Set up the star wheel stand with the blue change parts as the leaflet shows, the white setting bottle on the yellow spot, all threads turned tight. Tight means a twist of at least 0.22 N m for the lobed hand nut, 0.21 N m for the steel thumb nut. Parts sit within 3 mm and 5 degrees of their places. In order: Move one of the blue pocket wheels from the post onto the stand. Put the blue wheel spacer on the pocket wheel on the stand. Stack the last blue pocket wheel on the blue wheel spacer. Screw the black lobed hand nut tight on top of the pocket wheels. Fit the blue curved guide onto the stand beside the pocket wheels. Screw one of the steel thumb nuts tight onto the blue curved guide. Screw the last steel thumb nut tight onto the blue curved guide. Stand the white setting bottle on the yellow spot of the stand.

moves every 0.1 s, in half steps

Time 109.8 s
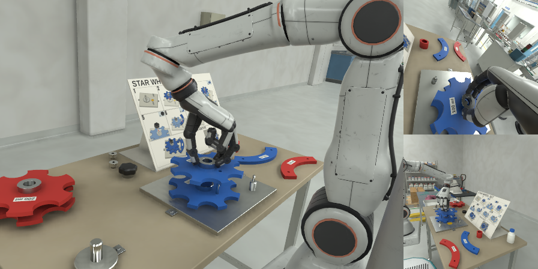C519 R514583440500600502598500522039t521537677i533597678m508596678r485561579l469559572e571492381

R500528500
R501524498
R502514499
hold
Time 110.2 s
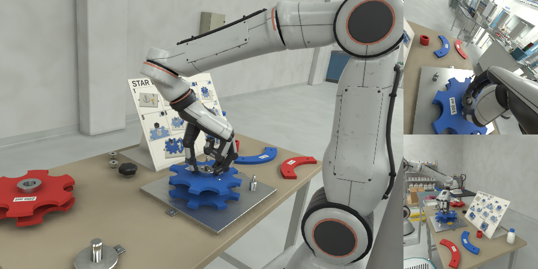C519 R514588440499600502598500522038t521537677i533597678m508596677r485561579l469559572e569492381

R502502501500500500500
hold
R502504499t501521494i499489497m500490497
R502502499t500507498i500496499m500497499
R502498501t500499500i500501500m500501500
R502480501t500499500i500502500
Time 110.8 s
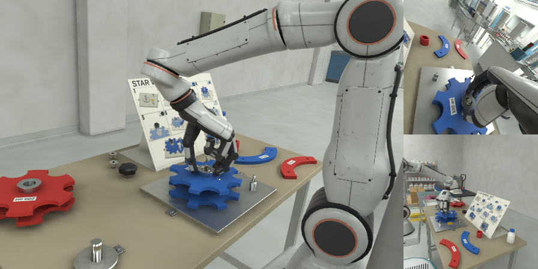C519 R514588440500600502598500522042t521534677i534598678m508597678r485561579l469559572e569492381

R500462500t500499500i500502500m500502500
R493452502t500498500i500502500m500502500
R481454507t500493500i500507500m500508500r500498506l501498505
R458466515t501488500i500512500m501513500r500498505l500498505
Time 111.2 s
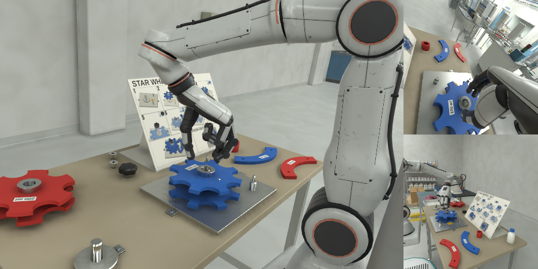C519 R511578441499600502598501522052t520530677i534604678m508603678r486559583l469558575e570492381

R438480522498498499500t501489500r500498509l501497508
R417500529l500499505
R402514533500498500500m500502500r500499507l500500504
R395526535500498500500r500499504l501500502
